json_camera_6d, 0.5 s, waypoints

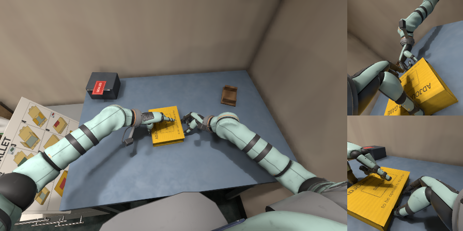R 39 48 689, -67 53 52, -15 -78 61, 25, tips 9 12 106, 13 63 107, 5 37 60. L -45 42 656, 32 42 85, -87 48 9, 67, tips 11 17 101, 13 -89 104, 5 -37 62. Base. Head -17 50. Camera 1390, 3 -57 -82
{"right": {"position": [0.039, 0.048, 0.689], "rotation": [-0.727, -0.329, -0.602, -0.150, -0.780, 0.607], "gripper": 0.025, "thumb": [0.009, 0.012, 0.106], "index": [0.013, 0.063, 0.107], "middle": [0.005, 0.037, 0.060]}, "left": {"position": [-0.045, 0.042, 0.656], "rotation": [0.377, 0.770, -0.515, -0.871, 0.484, 0.086], "gripper": 0.067, "thumb": [0.011, 0.017, 0.101], "index": [0.013, -0.089, 0.104], "middle": [0.005, -0.037, 0.062]}, "base": [0.000, 0.000, 0.000], "head": [-0.296, 0.875]}

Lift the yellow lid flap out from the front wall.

{"right": {"position": [0.036, 0.049, 0.689], "rotation": [-0.724, -0.316, -0.613, -0.151, -0.795, 0.588], "gripper": 0.036, "thumb": [0.013, 0.005, 0.106], "index": [0.013, 0.073, 0.105], "middle": [0.005, 0.037, 0.055]}, "left": {"position": [-0.044, 0.042, 0.656], "rotation": [0.378, 0.769, -0.516, -0.869, 0.487, 0.090], "gripper": 0.051, "thumb": [0.015, 0.004, 0.105], "index": [0.013, -0.089, 0.104], "middle": [0.005, -0.036, 0.062]}, "base": [0.000, 0.000, 0.000], "head": [-0.294, 0.874]}
